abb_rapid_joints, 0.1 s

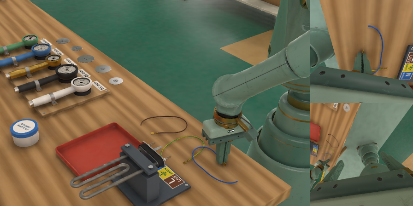R joints 130 0 -93 80 -95 114 -138, 406 66 393, 0 0 -100, 0 -100 0, 110. L joints 20 98 -57 118 -122 55 138, 272 476 15, 1 0 -100, 84 53 1, 3. Torso joints 325. Camera 281 1353 753, 16 -82 -55, -98 -20 1
T_ROB_R: MoveAbsJ [129.7,-0.1,-92.8,79.7,-95.2,113.9,-137.7], vmax, fine, tool0;
T_ROB_R: g_MoveTo 110.0;
T_ROB_L: MoveAbsJ [19.8,97.8,-57.4,118.2,-122.1,54.7,138.3], vmax, fine, tool0;
T_ROB_L: g_MoveTo 2.7;
Set_torso [325.3];

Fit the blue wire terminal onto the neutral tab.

T_ROB_L: MoveAbsJ [20.5,99.6,-56.1,119.4,-120.0,56.1,135.4], vmax, fine, tool0;
T_ROB_L: g_MoveTo 0.4;
